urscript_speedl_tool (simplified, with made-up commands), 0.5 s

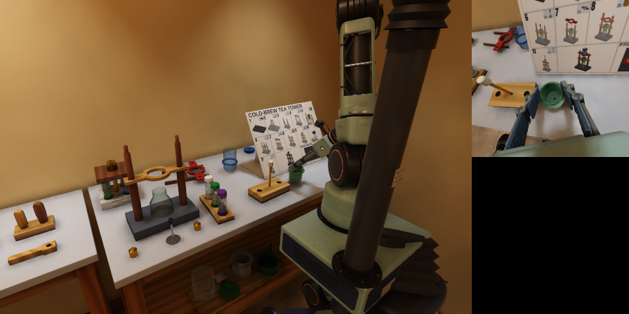R 248 447 947, -54 72 43, 62 0 78, 53. Base. Camera 1278, 0 40 92, 100 1 0

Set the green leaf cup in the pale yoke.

speedl(in_tool([0.171, -0.103, -0.042, 0.19, 0.00, -0.21]), a=5)
rq_move(173)
set_base([0.000, 0.000, 0.000])
